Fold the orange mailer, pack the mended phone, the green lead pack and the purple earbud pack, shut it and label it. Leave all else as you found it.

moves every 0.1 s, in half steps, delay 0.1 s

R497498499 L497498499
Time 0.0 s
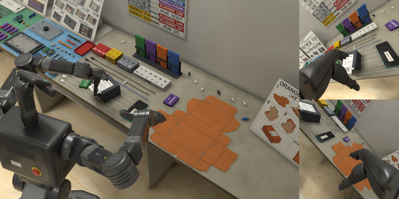C547 R489833511500600500538500592096t515488623i521606624m504606625r487607622l472604602e465764414 L424839587500600500462500407096t515512623i521394624m504394625r487393622l472396602e339802588

Lm500502500
Li498500500m500519499r500511501l500502501
Li496500500m500544485r500542494l502524507
Li495500500m501556462r502564467l506554496
Lm502542456r503552448l507562468
Li498500500m502519468r502525453l504539454
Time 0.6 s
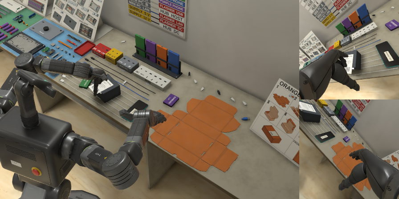C547 R489833511500600500538500592096t515488623i521606624m504606625r487607622l472604602e465765414 L424839587500600500462500407076t515512623i517395624m505447601r488449604l476436606e339802588

Ll501512464
Lm501502493l500500483
Lm500500495r500499497
Rm500498500 Lr500500498
Ri498500500m500481499r500489501l500498501 Lr500500499l501500498
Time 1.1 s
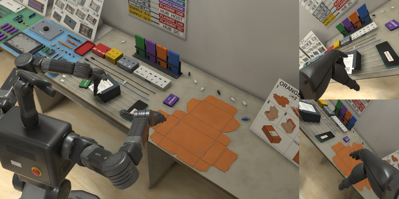C547 R489833511500600500538500592096t515488623i521606624m504606625r487607622l472604602e465765414 L424839587500600500462500407072t515512623i516395624m506457575r490460567l478462561e339802588

Ri496500500m500456485r500458494l502476507
Ri495500500m502444462r502436467l506446496
Rm502457456r503448447l507438468
Ri498500500m502481468r502475456l504461454
Rl502488462
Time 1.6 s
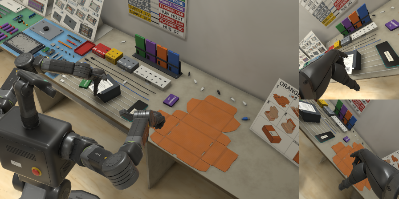C547 R489833511500600500538500592072t515488623i516604624m506545586r490540581l478542588e465765414 L424839587500600500462500408072t515512623i516395624m506456574r490460566l479461559e339802588

Rm500499494
Rm500500495r500501495l501500494 L498498501
R498492501l500500498 L498492501
R497480499e511502491 L497480499e505508496
R497466499502500499500e520496485 L497464497502500499500e506506489
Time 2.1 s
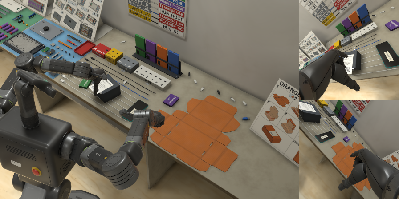C547 R489832511500600500538500592072t515488623i516605624m506544575r490540567l479539560e465765414 L424839587500600500462500407072t515512623i516395624m506456574r490460566l479461559e339802588

R497452497e523484483 L498450496e506496484
R497444497e521476488 L498442496e507486482
R497440499e518472492 L497442499e505480482
R498448501e517470495 L496450502e504478483
R498454501e515468495 L498456501e502474484
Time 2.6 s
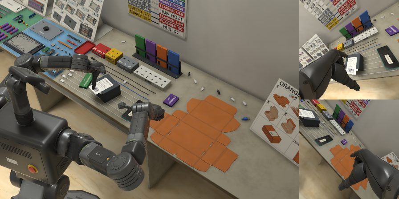C547 R489820510500600501538499592072t515488623i516605624m506544574r490540567l478539560e470761411 L424826586500600501462501407072t515512623i516394624m506456574r490460566l479461559e341800585

R498454501e514466496 L498456501e502472484
R498456501e514466498 L498456501e502474486
R496454502e513466499 L498456501e502474486
R496456502e513466499 L498460501e504474485
R498454501e513466499 L498456501e504474485
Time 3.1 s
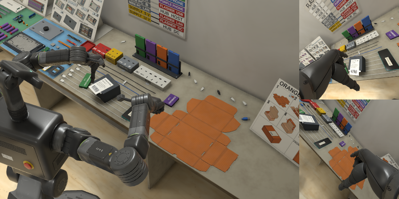C547 R489809510500600501538499592072t515488623i516605624m506544574r490540567l478539560e473752410 L424815586500600501462501408072t515512623i516394624m506456574r490460566l479461559e341793581

R499454503e513466499 L498454501e506474484
R499454503e512464501 L498454501e509478485
R499462503e512468501 L498464501e509486485
R499470503e512470501 L499474503e508494483
R496484502498500501500e509484500 L499488503498500501500e510508487
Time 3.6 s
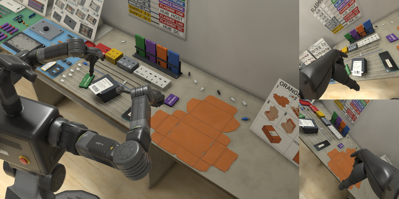C547 R489799511500600501538499592072t515488623i516605624m506544574r490540567l478539560e476744410 L424805587500600501462501407072t515512623i516394624m506456574r490460566l479461559e342788577

Re504496500 Le509512492
hold
R498496501
hold
hold
B500498499
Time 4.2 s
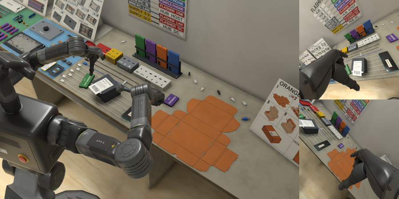C547 R489798511500600500538500592072t515488623i516605624m506544574r490540567l478539560e477742410 L424804587500600500462500408072t515512623i516394624m506456574r490460566l479461559e344789575

B501493497
B502484493
B503475489
B503466486
B504458483
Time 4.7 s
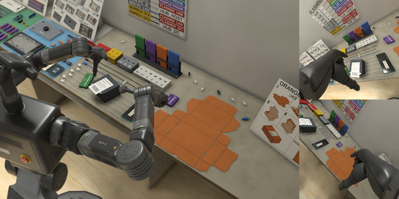C547 R494798507500600500540500592072t515488623i516605624m506544574r490540567l478539560e482742407 L431804584500600500460500408072t515512623i516394624m506456574r490460566l479461559e351789574

B504451480
B505446477
B505443476
B505442475
B505441475
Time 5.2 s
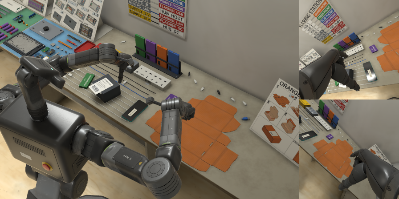C547 R522798489500600500546500589072t515488623i516605624m506544574r490540567l478539560e501742390 L464804571500600500454500411072t515512623i516394624m506456574r490460566l479461559e383789567

B505442475
B505444476
B505449478
B504453480
L495498502 B504460483
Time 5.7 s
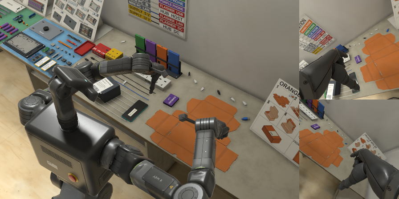C547 R551798466500600500554500584072t515488623i516605624m506544574r490540567l478539560e521742369 L500804552499600500446500416072t515512623i516394624m506456574r490460566l479461559e419789556

B503468486
B503476490
B501486494
hold
hold
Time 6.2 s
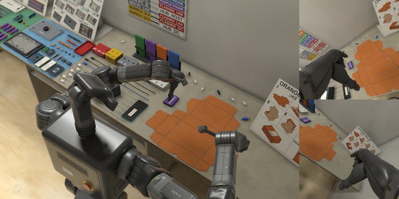C547 R565798453499600500558500582072t515488623i516605624m506544574r490540567l478539560e531742358 L518804541499600500442500418072t515512623i516394624m506456574r490460566l479461559e436789549

hold
hold
hold
hold
hold
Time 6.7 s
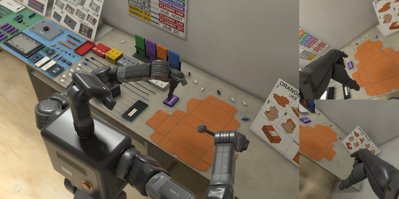C547 R564798453500600500558500582072t515488623i516605624m506544574r490540567l478539560e530742358 L518804542500600500442500418072t515512623i516394624m506456574r490460566l479461559e437789548

hold
hold
hold
hold
R507524532497496503500t500503501i500497501 L490522517496506500500t500497501i500503501e476498515
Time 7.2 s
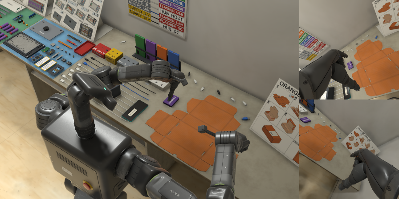C547 R564798453500600500558500582072t515488623i516605624m506544574r490540567l478539560e530742357 L518804541500600500442500418072t515512623i516394624m506456574r490460566l479461559e437789548

R517550563495492509500t500509501i499492501 L482544534490512502500t500491501i500508501e452496530
R520566581494490511500t500511501i499489501 L477556547488514503500t500489501i500511501e443510529
R519560577495490509500t500506500i500493500 L480554544488514503500t500494500i500507500e454518520
R518552566497492508500t500504500i500495500 L481548537490514502500t500496500i500506500e462524512
R517548558497492508500t500503501i500496501e556688578 L480542533490512502500t500497501i500504501
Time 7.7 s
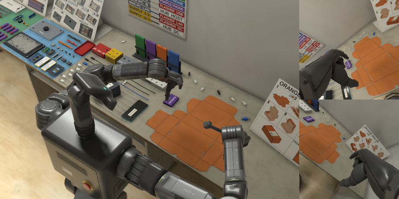C547 R568809466493600496552507585056t515498624i515595625m506544574r490540567l478539560e548758369 L515814548497600493435493424056t515502624i516405625m506456574r490460566l479461559e428791554

R513546555496494506500t500502500i500498500e536660582 L481538530489512500500t500498500i500502500
R513548564494492507500t500503500i500497500e524618590 L480542533489512500500t500497500i500503500
R515558574492490508500t500508500i500492500m500500498r500500498l501500498 L477552541489514500500t500492500i500508500m500500498r500499498l500499499
R517564582493488510500t500501500i500501500m500500499r500500499l501500500 L475556544488514503500t499499500i499499500m500500499r500500499
R519568583493488510500m500500501 L476560545488516503500m500500501r500499500l500500501
